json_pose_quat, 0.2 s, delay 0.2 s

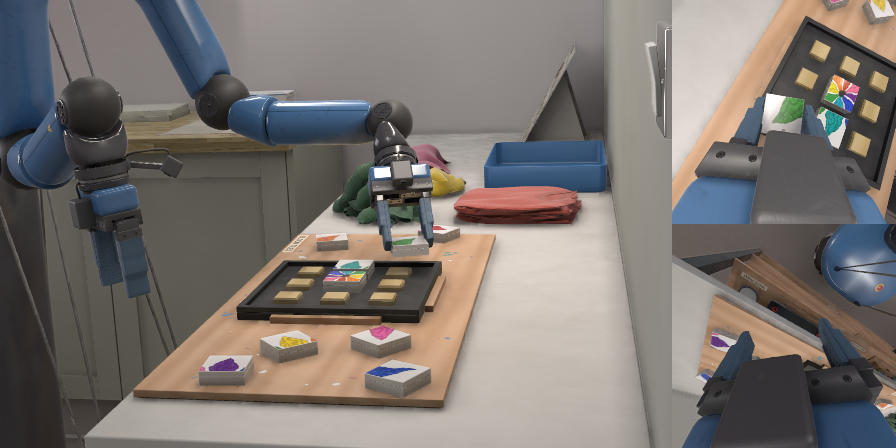R 282 -402 107, 10 0 -99, -67 74 -7, 94. L 595 -50 77, 21 -67 -72, -96 -29 0, 53. Base. Camera 842 -1639 459, -21 95 -22, 98 21 -5
{"right": {"position": [0.282, -0.402, 0.107], "rotation": [0.048, -0.360, 0.931, -0.021], "gripper": 0.094}, "left": {"position": [0.595, -0.050, 0.077], "rotation": [0.224, 0.745, -0.550, 0.304], "gripper": 0.053}, "base": [0.000, 0.000, 0.000]}

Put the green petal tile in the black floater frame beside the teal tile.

{"left": {"position": [0.583, -0.071, 0.074], "rotation": [0.260, 0.669, -0.640, 0.273], "gripper": 0.044}}
